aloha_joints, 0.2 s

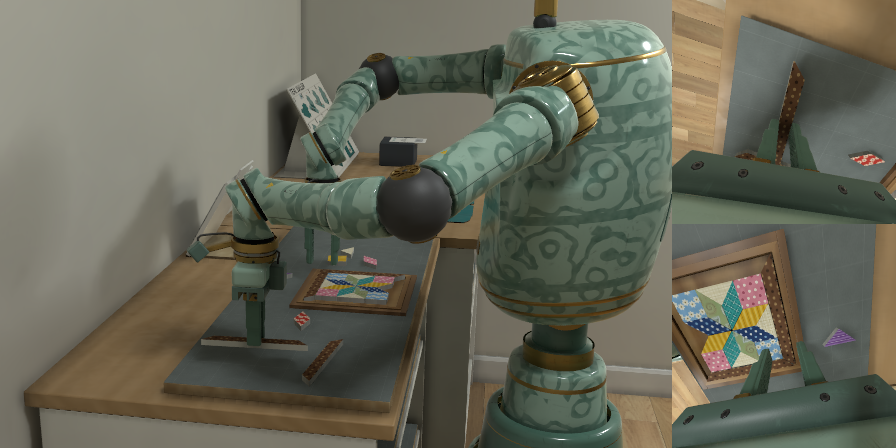R joints 94 18 -110 97 108 -81 15, 442 -53 72, 1 1 -100, 100 -2 1, 35. L joints 68 55 -75 95 104 -99 -108, 481 325 67, 1 0 -100, 3 -100 0, 16. Torso joints 348. Base. Camera 179 1568 594, 14 -95 -27, -99 -15 1
[1.186, 0.965, -1.307, 1.666, 1.807, -1.734, -1.894, 0.15, 1.640, 0.318, -1.928, 1.690, 1.882, -1.422, 0.254, 0.32, 0.348, 0.000, 0.000, 0.000]

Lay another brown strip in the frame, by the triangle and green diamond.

[1.202, 0.913, -1.348, 1.805, 1.807, -1.778, -1.699, 0.10, 1.647, 0.441, -1.941, 1.783, 1.852, -1.416, 0.220, 0.32, 0.348, 0.000, 0.000, 0.000]
